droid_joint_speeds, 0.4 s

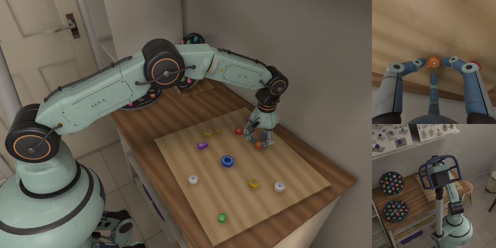R joints 16 55 52 3 64 -93, 622 -191 45, 0 0 -100, 25 97 0, 37, tips 0 -27 146, 23 13 147, -23 13 146. Torso joints 258. Base. Camera 66 -633 721, 37 66 -66, 85 -52 -5

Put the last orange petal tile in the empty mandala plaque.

[0.00, 0.03, 0.03, 0.00, -0.06, 0.00, 0.74, 0.000, 0.000, 0.000, 0.000, 0.000, 0.000, 0.000, 0.000, 0.000, 0.000, 0.000, 0.000, 0.000]
